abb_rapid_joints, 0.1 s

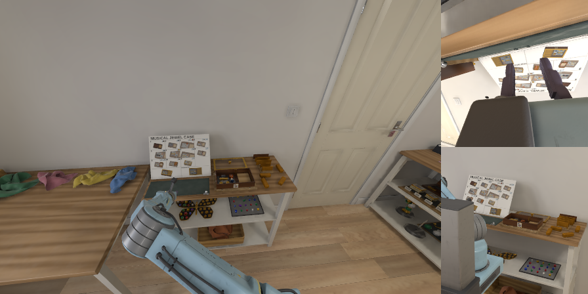R joints -63 69 -35 80 -74 22 -57, 662 384 847, 83 -14 -54, 17 99 0, 39. Torso joints 525. Base. Camera 29 176 1535, 85 -8 -52, -10 -100 0
MoveAbsJ [-62.5,68.6,-35.3,80.2,-73.7,22.2,-57.0], vmax, fine, tool0;
g_MoveTo 38.5;
Set_torso [524.8];
Set_base [0.0,0.0,0.0];

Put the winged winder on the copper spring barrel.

MoveAbsJ [-62.5,68.6,-35.4,80.3,-73.8,22.0,-56.7], vmax, fine, tool0;
Set_base [0.0,-1.5,0.0];
